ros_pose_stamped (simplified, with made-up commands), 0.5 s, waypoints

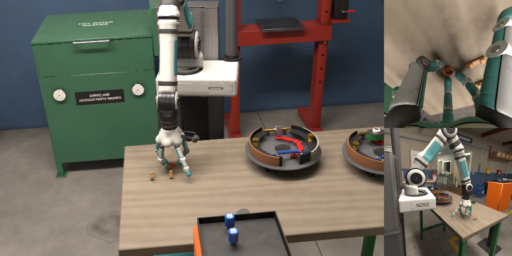R 445 -12 20, 0 0 -100, 34 -94 0, 33, tips 0 -25 147, 113 -37 129, 14 20 146, -14 20 146, -112 -37 130. Base. Camera 1966 267 1006, -87 -11 -48, -11 99 -4
pose: {position: {x: 0.4447, y: -0.0123, z: 0.0200}, orientation: {x: -0.985, y: -0.172, z: 0.002, w: 0.000}}
gripper: {position: 0.0334}
thumb: {thumb_x: 0.0000, thumb_y: -0.0248, thumb_z: 0.1468}
index: {index_x: 0.1127, index_y: -0.0366, index_z: 0.1293}
middle: {middle_x: 0.0144, middle_y: 0.0203, middle_z: 0.1465}
ring: {ring_x: -0.0143, ring_y: 0.0197, ring_z: 0.1461}
little: {little_x: -0.1119, little_y: -0.0366, little_z: 0.1300}
base: {forward: 0.0000, left: 0.0000, turn_left: 0.000}

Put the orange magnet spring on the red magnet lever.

pose: {position: {x: 0.4447, y: -0.0123, z: 0.0140}, orientation: {x: -0.985, y: -0.172, z: 0.001, w: 0.000}}
gripper: {position: 0.0320}
thumb: {thumb_x: 0.0000, thumb_y: -0.0226, thumb_z: 0.1467}
index: {index_x: 0.1129, index_y: -0.0366, index_z: 0.1291}
middle: {middle_x: 0.0134, middle_y: 0.0193, middle_z: 0.1465}
ring: {ring_x: -0.0142, ring_y: 0.0195, ring_z: 0.1461}
little: {little_x: -0.1138, little_y: -0.0371, little_z: 0.1280}
base: {forward: 0.0002, left: 0.0004, turn_left: 0.000}
